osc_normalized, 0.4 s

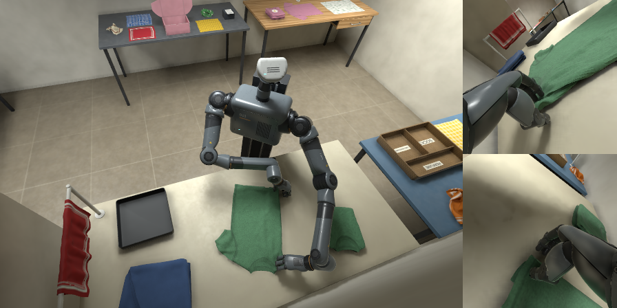R 232 235 26, 5 -14 -99, -33 93 -15, 39, tips 16 19 123, 26 74 125, 6 74 124, -15 75 121. L 612 358 24, 5 -16 -99, -31 94 -17, 39, tips 16 -19 124, 26 -75 125, 6 -74 125, -15 -74 121. Base. Camera 938 152 1252, -56 -19 -81, -36 93 4

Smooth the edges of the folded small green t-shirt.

[-0.015, 0.032, -0.007, 0.075, 0.030, 0.001, 0.17, 0.000, 0.000, 0.000, 0.000, 0.000, 0.000, 0.000, 0.000, 0.000, 0.000, 0.000, 0.000, -0.009, 0.032, -0.002, 0.086, 0.028, 0.001, 0.17, 0.000, 0.000, 0.000, 0.000, 0.000, 0.000, 0.000, 0.000, 0.000, 0.000, 0.000, 0.000, 0.000, 0.000, 0.000]
